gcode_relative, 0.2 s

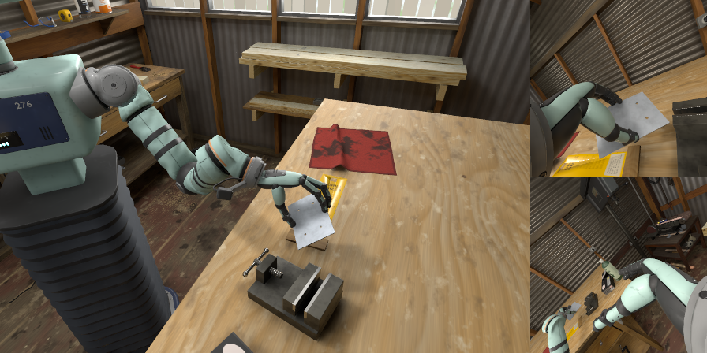R 393 -73 1393, 8 99 -13, 98 -10 -19, 81, tips 13 -10 103, 18 89 104, 3 90 105. L 523 535 1216, 50 32 -80, -24 -84 -49, 60, tips 12 -4 105, 18 -73 106, 4 -80 105. Camera 926 305 1643, -76 28 -59, 37 93 -3

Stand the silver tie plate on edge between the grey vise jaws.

T2 G91 G1 X5.9 Y-2.7 Z4.3 A4.9 B4.0 C-5.9 S44.6
